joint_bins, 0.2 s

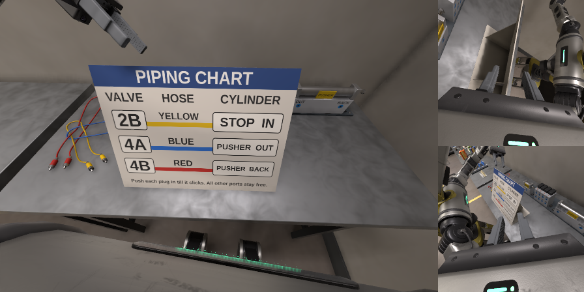R joints 31 70 40 107 -41 108 -14, 255 -335 402, 30 83 -47, 94 -34 0, 28. L joints 93 57 -67 83 -40 104 -27, 408 220 299, -30 -70 -65, -86 -9 50, 50. Torso joints 388. Base. Head 8 53. Camera 113 10 402, 59 8 -80, 14 -99 0

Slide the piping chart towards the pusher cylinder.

128 128 128 128 128 128 128 65 127 128 128 127 129 128 128 116 128 128 128 128 128 128
